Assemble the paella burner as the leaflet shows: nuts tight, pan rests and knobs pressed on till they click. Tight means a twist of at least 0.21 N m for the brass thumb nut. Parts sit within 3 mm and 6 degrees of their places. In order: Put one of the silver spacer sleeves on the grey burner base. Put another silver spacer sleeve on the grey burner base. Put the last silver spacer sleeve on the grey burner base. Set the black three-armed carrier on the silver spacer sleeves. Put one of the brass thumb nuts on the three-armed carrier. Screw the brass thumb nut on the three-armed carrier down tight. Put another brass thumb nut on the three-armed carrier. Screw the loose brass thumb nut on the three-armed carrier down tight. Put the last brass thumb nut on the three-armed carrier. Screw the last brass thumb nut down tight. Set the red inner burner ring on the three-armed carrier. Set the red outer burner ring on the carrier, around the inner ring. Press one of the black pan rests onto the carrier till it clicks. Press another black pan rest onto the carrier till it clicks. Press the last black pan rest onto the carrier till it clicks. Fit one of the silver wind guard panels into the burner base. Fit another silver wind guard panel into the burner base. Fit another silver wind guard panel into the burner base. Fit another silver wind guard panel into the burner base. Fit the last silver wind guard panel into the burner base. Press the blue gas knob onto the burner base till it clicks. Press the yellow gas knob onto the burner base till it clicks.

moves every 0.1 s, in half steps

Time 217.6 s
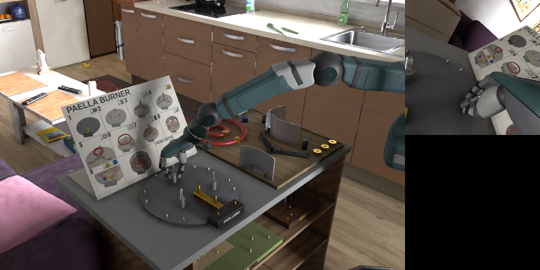C528 R476674522501600500400501505011t515535625i524562626m507559625e585585521

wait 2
Rt501508498i499494498m500498499
Rt500501500i500499500m500499500
Rt500498500i500502500m500502500
Rt500496500i500504500m500504500
Rt500489499i500510499m500511500
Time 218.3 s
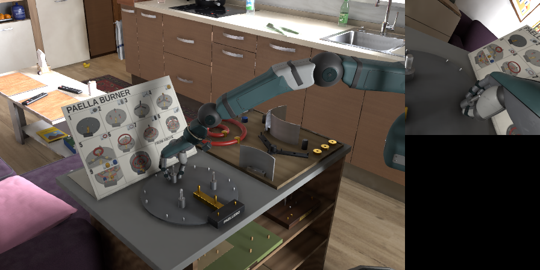C528 R476675522501600500400501505016t515532625i524565626m507561625e585586521

Rt500489499i499510499m500512500
Rt500493499i500504499m500506500
Rt500498500i500499500
hold
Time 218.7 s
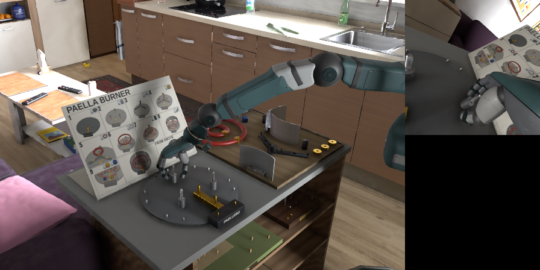C528 R476675522501600500400501505034t515522624i524571625m507571625e585586521

hold
hold
R500472500
R500444500
R502418499
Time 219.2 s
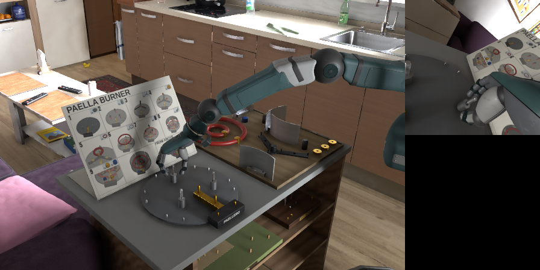C528 R476670522500600500400500505033t515523624i524571625m507571625e586582521

R503406501
R511396506
R526398516500502500500
R555422530500506500500
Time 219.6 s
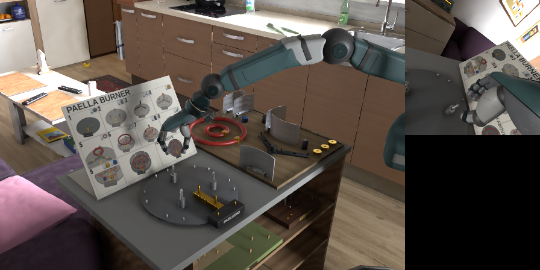C528 R478649523500600500400500505033t515523624i524571625m507571625e591567521

R580454543499508498500t500502500
R596480552499508498500t500501500i500499500
R600494555499510498500
R602502556500510500500
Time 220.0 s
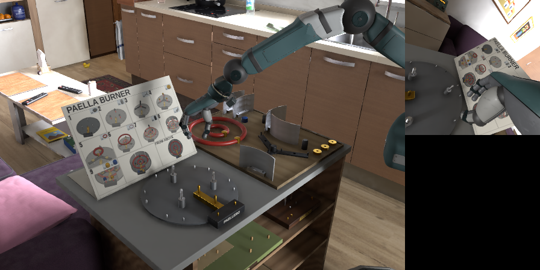C528 R497643533500600500401500512032t515524624i524570625m507571625e602547524

R601502559499512498500t500501500
R601502559499512498500t500501500m500499500
R601502559499512498500t501500500
R601502559501514497500t500499500
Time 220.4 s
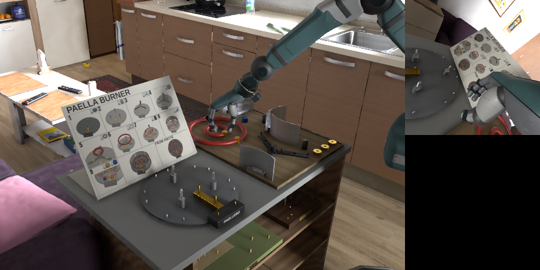C528 R518643544499600500402499521030t515524624i524570625m507570625e614535528

R601500559499514498500t500501500m500501500
R601502559499516498500t499500500i500499500m500499500
R601502559499516498500
R602502561499518498500
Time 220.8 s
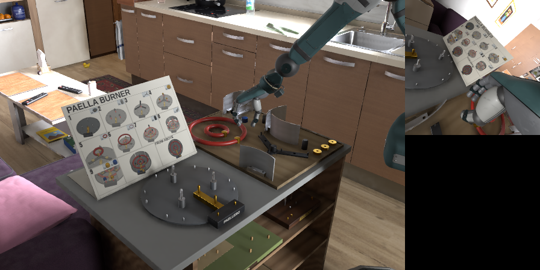C528 R536643554499600500405500530030t515524624i524569625m507570625e626528531

R602500561500518500500t500501500m500501500
R597504558502518499500t501500500m500500501
R588510553501518497500
R569526543499516498500m500499500
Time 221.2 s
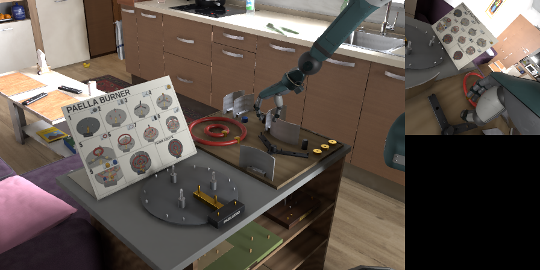C528 R558644566499600500410500544030t515525624i524569625m507569626e636523533

R549542532499512498500
R527550519
R511548511
R502530506
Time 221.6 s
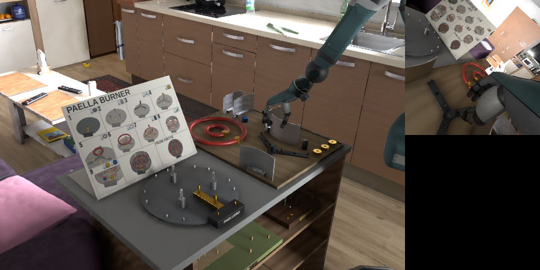C528 R565653570500600500413500549029t515524624i524569625m507569625e632526537

hold
hold
hold
R500500500
hold
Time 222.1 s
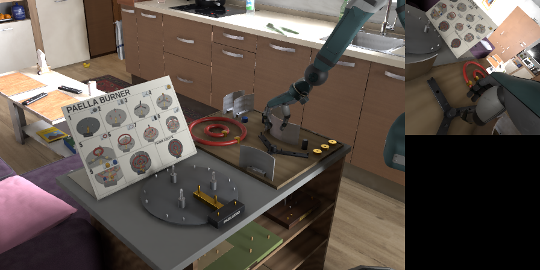C528 R565655571500600500413500549029t515524624i524569625m507569625e631526538

R500512500
R500534500501500502500
R499552498
R499562498
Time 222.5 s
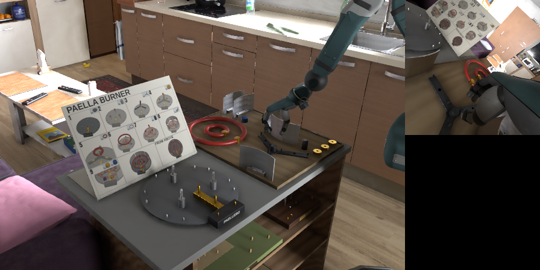C528 R565661571500600500413500549029t515524624i524569625m507569625e627530540

R500560500
R500554500
R500542500
R500532500
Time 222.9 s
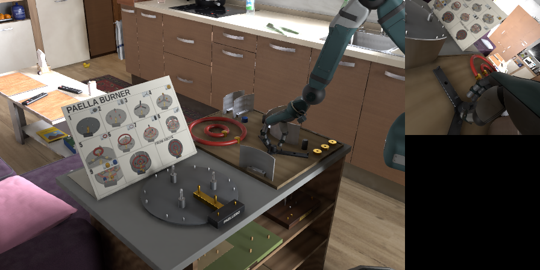C528 R565672571500600500413500549029t515524624i524569625m507569625e619537545

R500520500
hold
R502502499t499500500
Rt499499500
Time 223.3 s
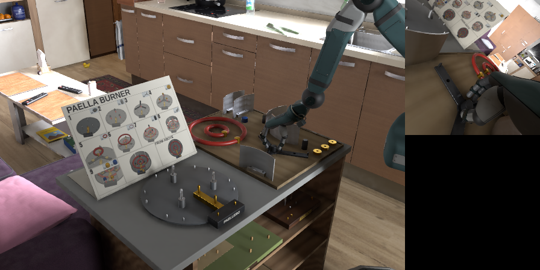C528 R565675571500600500413500549028t516525624i524569625m507569625e617539546

hold
Rt499504500i500496500m500495500
hold
Ri500496500m500495500
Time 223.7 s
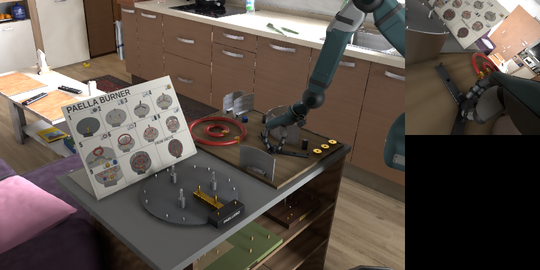C528 R565675571500600500413500549021t515529624i524565625m507564625e617539546

Rt500504500i500496500m500495500
Rt500499500i500496500m500495500
Ri500495500m500495500
Ri500495500m500500499
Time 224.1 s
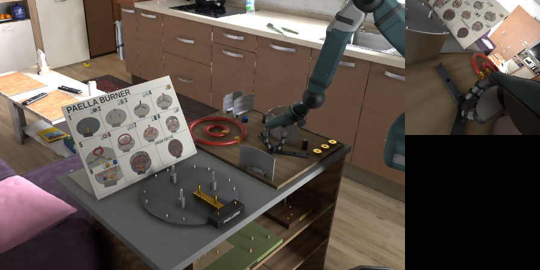C528 R565675571500600500413499549017t515528624i524561625m507561626e617539546

Ri500495500m500501499
Rt501505499i499498499m499496499
Rt501513497i498495498m499492498
Rt502516496i498493497m499490497
R500486500t502517495i499491497m500490496
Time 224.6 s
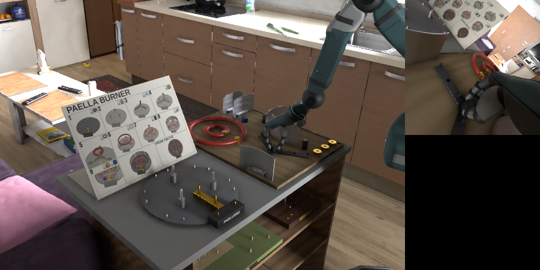C528 R565675571500600500413500549014t515531624i523560625m506560625e617539546

R500462500
R500436500t501518494
R502416499t501521493i498491497m499489495
R499402498t501523492i497490496m499488494
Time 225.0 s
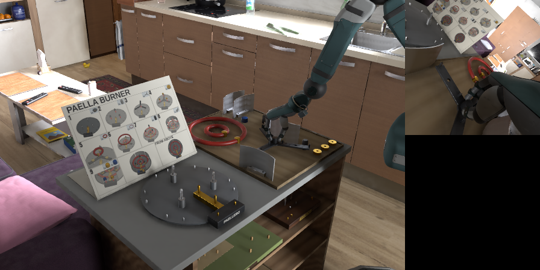C528 R565666570499600500413499549013t515531624i524559625m507559626e625531541

R494396496500498500500t502524491i497489496m499487494
R478404483500494500500
R455424462500488500500
R433452445500482500500
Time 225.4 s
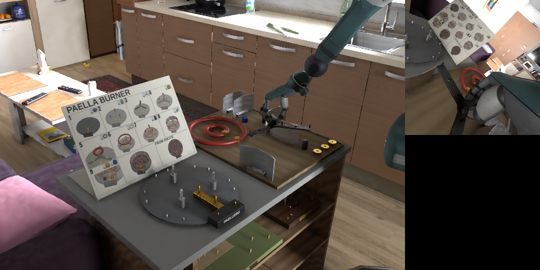C528 R562646568499600500411499546013t515531624i524559625m507559626e637523533

R420478435500478500500
R416494430500478500500
R415498426498480501500
R416498426498482501500
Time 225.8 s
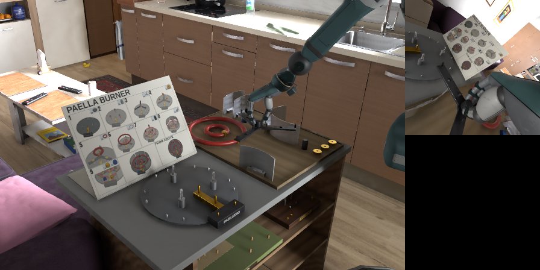C528 R546642555500600500405500532013t515532624i524559625m507559626e630525529

R416498426498482501500
R415498426500482500500t501523492m499486493
R415498426501482502500
R416498426499484503500
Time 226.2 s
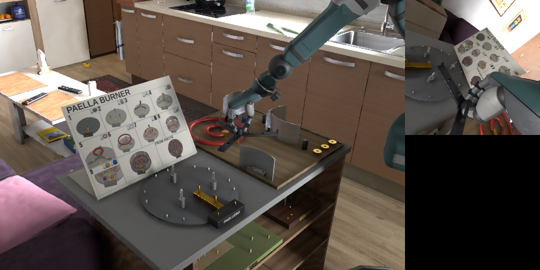C528 R527642539500600500402500518013t515531624i524559625m507559626e620530526

R416498426499486503500
R417498428499486503500
R415498428501486502500
R415498428500486500500
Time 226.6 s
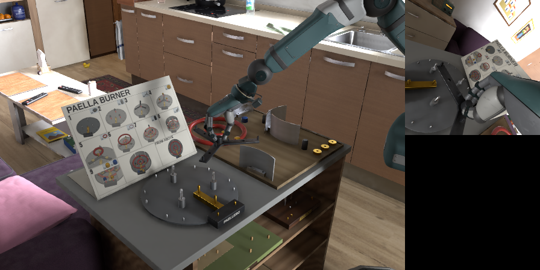C528 R509642524500600500400500508013t515531624i524559625m507559626e610538521

R418498429498488501500
R424504434499490503500
R433514441499490503500
R448530456
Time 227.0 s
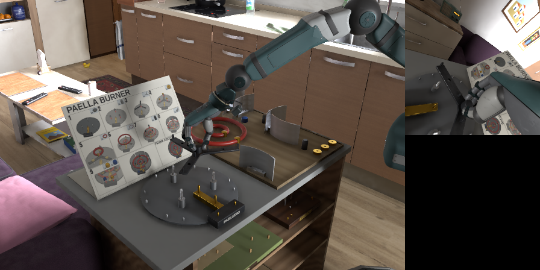C528 R493643511500600499400500500013t515531624i524559625m507559626e600549516

R468544474499496503500t500523491i498490496
R487550488
R498546494
R499530498
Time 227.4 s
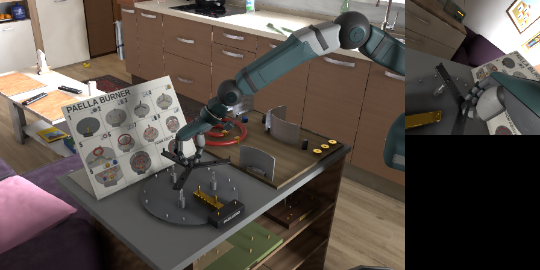C528 R489652507500600499400500498013t514531624i524558625m507560626e595557514

R500512500500500500500
R501500502
hold
hold
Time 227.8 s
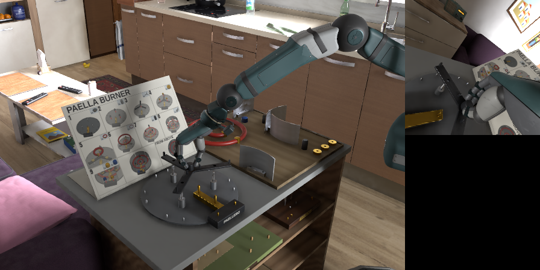C528 R489655507500600499400500498013t514531624i524558625m507560626e595559514

R500498500
R500500500i499491497m498485492
R500502500
hold
R502500499
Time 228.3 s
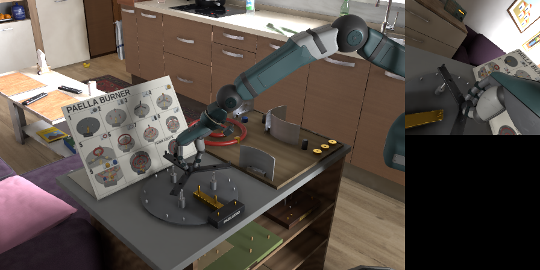C528 R489655507500600499400500498012t514532624i525558625m504559625e594559514

R502502499
R500506500
R501510502
R501508502
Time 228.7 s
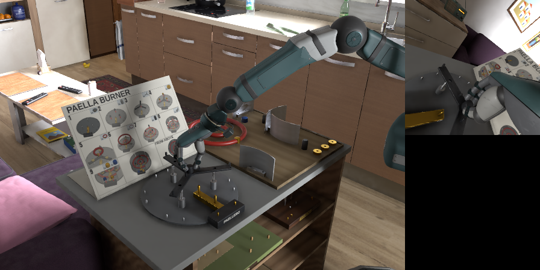C528 R489657507500600499400500498012t514532624i525558625m504559625e594560514

R503508501
R500506500
R500508500
R500510500
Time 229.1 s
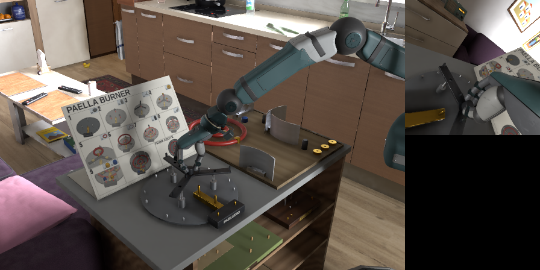C528 R489658507499600499400499498012t514532624i525557625m504559625e593561514

R502514499
R500498500
hold
hold
